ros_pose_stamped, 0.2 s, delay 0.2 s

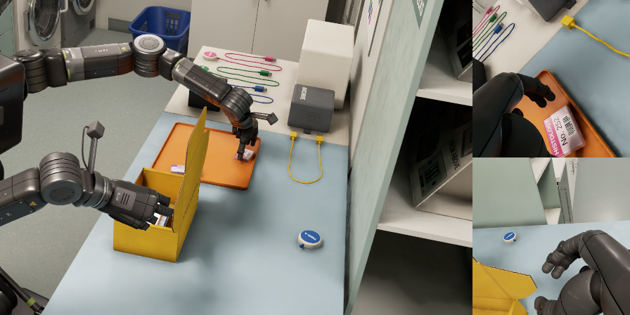R 631 -117 1104, -9 74 -67, 99 13 0, 30, tips 15 24 124, 23 69 125, 7 70 125, -10 40 66, -21 39 59. L 573 535 893, 0 2 -100, 9 -100 -2, 78, tips 16 -1 124, 24 -94 126, 7 -93 126, -10 -40 66, -21 -39 60. Base. Camera 1134 -1016 1853, -30 80 -52, 90 42 12
right_pose: {position: {x: 0.6306, y: -0.1172, z: 1.1044}, orientation: {x: -0.603, y: -0.687, z: -0.268, w: 0.304}}
right_gripper: {position: 0.0299}
right_thumb: {thumb_x: 0.0148, thumb_y: 0.0242, thumb_z: 0.1245}
right_index: {index_x: 0.0233, index_y: 0.0686, index_z: 0.1253}
right_middle: {middle_x: 0.0065, middle_y: 0.0696, middle_z: 0.1250}
right_ring: {ring_x: -0.0097, ring_y: 0.0399, ring_z: 0.0661}
right_little: {little_x: -0.0212, little_y: 0.0395, little_z: 0.0595}
left_pose: {position: {x: 0.5734, y: 0.5347, z: 0.8929}, orientation: {x: -0.999, y: -0.043, z: 0.002, w: 0.009}}
left_gripper: {position: 0.0776}
left_thumb: {thumb_x: 0.0156, thumb_y: -0.0008, thumb_z: 0.1244}
left_index: {index_x: 0.0237, index_y: -0.0939, index_z: 0.1259}
left_middle: {middle_x: 0.0066, middle_y: -0.0929, middle_z: 0.1255}
left_ring: {ring_x: -0.0097, ring_y: -0.0400, ring_z: 0.0660}
left_little: {little_x: -0.0214, little_y: -0.0387, little_z: 0.0596}
base: {forward: 0.0000, left: 0.0000, turn_left: 0.000}

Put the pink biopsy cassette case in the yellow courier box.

right_pose: {position: {x: 0.6307, y: -0.1173, z: 1.1043}, orientation: {x: -0.603, y: -0.687, z: -0.269, w: 0.305}}
right_gripper: {position: 0.0298}
right_thumb: {thumb_x: 0.0148, thumb_y: 0.0244, thumb_z: 0.1248}
right_index: {index_x: 0.0233, index_y: 0.0688, index_z: 0.1254}
right_middle: {middle_x: 0.0068, middle_y: 0.0697, middle_z: 0.1251}
right_ring: {ring_x: -0.0097, ring_y: 0.0399, ring_z: 0.0662}
right_little: {little_x: -0.0208, little_y: 0.0395, little_z: 0.0587}
left_pose: {position: {x: 0.5742, y: 0.5342, z: 0.8772}, orientation: {x: -0.999, y: -0.043, z: 0.002, w: 0.009}}
left_gripper: {position: 0.0641}
left_thumb: {thumb_x: 0.0154, thumb_y: -0.0088, thumb_z: 0.1243}
left_index: {index_x: 0.0237, index_y: -0.0897, index_z: 0.1259}
left_middle: {middle_x: 0.0066, middle_y: -0.0848, middle_z: 0.1255}
left_ring: {ring_x: -0.0098, ring_y: -0.0400, ring_z: 0.0660}
left_little: {little_x: -0.0214, little_y: -0.0391, little_z: 0.0594}
base: {forward: 0.0000, left: 0.0001, turn_left: 0.000}
